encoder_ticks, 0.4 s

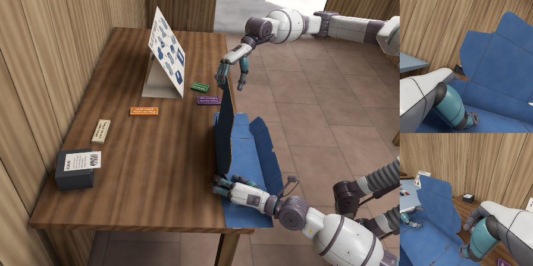R joints 73 66 -43 113 84 -49 23, 702 -240 969, -3 45 -89, 93 34 14, 40, tips 21 28 153, 30 88 154, 6 88 154. L joints 37 37 -28 109 20 -16 75, 732 100 800, 40 -80 -45, -91 -28 -31, 56, tips 32 -22 153, 30 -98 155, 6 -98 154. Torso joints 413. Base. Camera 900 818 1673, -6 -74 -67, -100 2 7
2879,2800,1558,3332,3004,1487,2308,40,21,28,153,30,88,154,6,88,154,2469,2465,1728,3283,2271,1861,2903,56,32,-22,153,30,-98,155,6,-98,154,413,0,0,2048

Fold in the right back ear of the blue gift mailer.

2951,2718,1528,3292,2938,1386,2452,40,22,28,153,30,89,154,6,88,155,2471,2461,1723,3274,2267,1868,2897,61,21,-17,153,30,-99,155,6,-97,154,412,0,0,2048
